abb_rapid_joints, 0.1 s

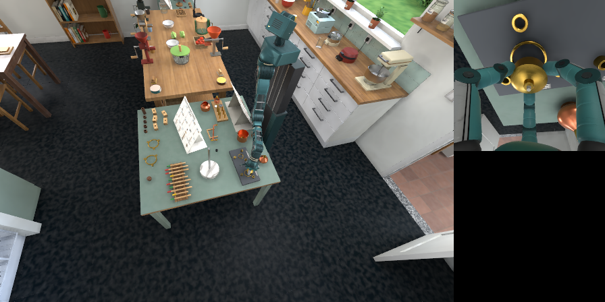R joints -65 16 70 -17 -49 -152, 290 402 67, -1 0 -100, -72 -70 0, 44, tips 0 -31 152, 26 15 151, -26 15 151. Torso joints 796. Base. Camera 816 929 1443, -26 -47 -84, -92 39 6
MoveAbsJ [-65.4,16.2,69.6,-17.1,-49.2,-151.8], vmax, fine, tool0;
g_MoveTo 44.5;
Set_thumb [0.0,-31.1,151.5];
Set_index [26.1,15.1,151.1];
Set_middle [-26.2,15.2,151.3];
Set_torso [796.3];
Set_base [0.0,0.0,0.0];

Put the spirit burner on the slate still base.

MoveAbsJ [-64.7,17.0,67.1,-18.7,-47.7,-149.9], vmax, fine, tool0;
g_MoveTo 29.6;
Set_thumb [0.0,-5.6,140.4];
Set_index [-3.8,-1.9,134.1];
Set_middle [4.4,-2.9,133.2];
